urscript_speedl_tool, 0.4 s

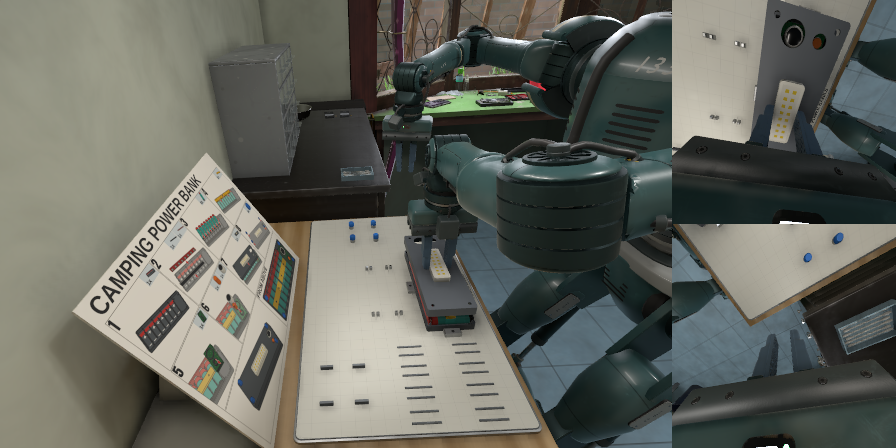R 153 361 856, -1 100 0, -97 -1 25, 18. L 166 425 551, 0 100 0, 100 0 2, 29. Base. Camera 499, -3 52 85, 100 5 0

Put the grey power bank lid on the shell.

speedl(in_tool([0.000, 0.000, 0.000, 0.00, 0.00, 0.00]), a=5) # right
rq_move(212) # right
speedl(in_tool([0.002, 0.005, 0.014, 0.00, 0.00, 0.02]), a=5) # left
rq_move(255) # left
set_base([0.000, 0.000, 0.000])
